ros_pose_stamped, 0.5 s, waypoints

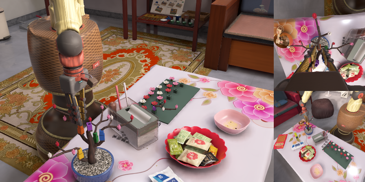R 489 -484 249, 0 -1 -100, 3 100 -1, 24. Base. Camera 1082 -1112 855, -42 75 -51, 87 49 -1
pose: {position: {x: 0.4888, y: -0.4845, z: 0.2491}, orientation: {x: 0.014, y: 1.000, z: -0.003, w: 0.002}}
gripper: {position: 0.0242}
base: {forward: 0.0000, left: 0.0000, turn_left: 0.000}

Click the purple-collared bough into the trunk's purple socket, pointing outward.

pose: {position: {x: 0.4980, y: -0.4355, z: 0.2772}, orientation: {x: -0.163, y: 0.987, z: -0.001, w: -0.006}}
base: {forward: 0.0001, left: -0.0003, turn_left: 0.000}
